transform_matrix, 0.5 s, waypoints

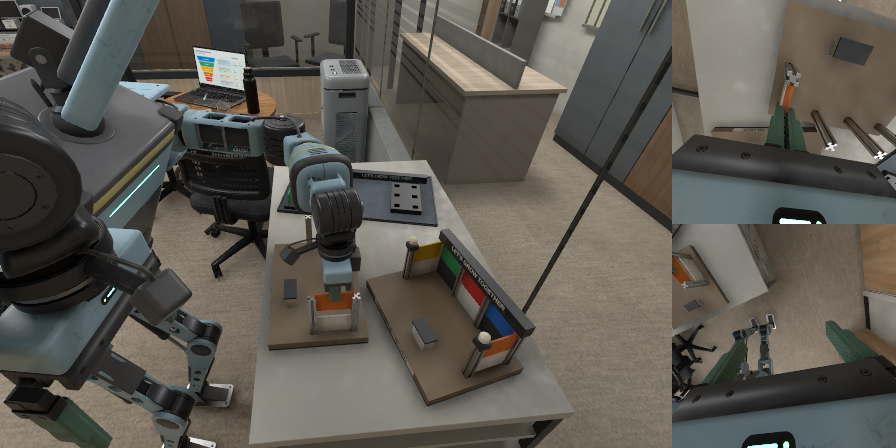R 378 -353 394, 0 1 -100, 0 -100 -1, 110. L 539 -54 149, -1 0 -100, -17 98 0, 3. Base. Camera 577 -501 699, -6 77 -63, 100 9 1
right matrix: 1.000 0.000 0.004 0.378 0.000 -1.000 0.007 -0.353 0.004 -0.007 -1.000 0.394; gripper: 0.110
left matrix: -0.985 -0.175 -0.006 0.539 -0.175 0.985 -0.001 -0.054 0.006 0.000 -1.000 0.149; gripper: 0.003
base: 0.000 0.000 0.000

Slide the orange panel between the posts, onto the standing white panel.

left matrix: -0.985 -0.175 -0.004 0.539 -0.175 0.985 -0.001 -0.053 0.004 0.000 -1.000 0.126; gripper: 0.000
